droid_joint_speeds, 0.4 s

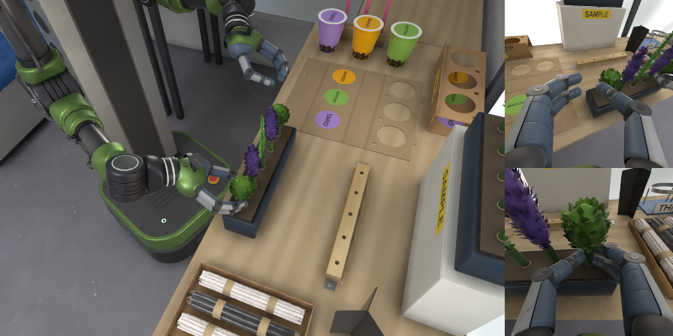R joints 7 -5 101 72 -74 25, 592 -113 866, 86 37 -35, 40 -92 1, 5, tips 0 -11 144, 12 11 146, -12 11 146. L joints 4 -31 137 58 -59 46, 459 149 956, 93 -6 -37, -6 -100 0, 20, tips 0 19 145, 12 -18 147, -12 -18 147. Torso joints 577. Base. Camera 901 -387 1524, -42 43 -80, 73 68 -3

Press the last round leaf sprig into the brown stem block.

[0.02, -0.04, 0.10, -0.01, -0.04, 0.05, 0.93, 0.000, -0.073, 0.038, 0.000, 0.059, 0.026, 0.000, 0.060, 0.027, 0.01, -0.01, 0.00, 0.01, 0.00, -0.01, 0.83, 0.000, 0.000, 0.000, 0.000, 0.000, 0.000, 0.000, 0.000, 0.000, 0.001, 0.000, 0.000, 0.000]
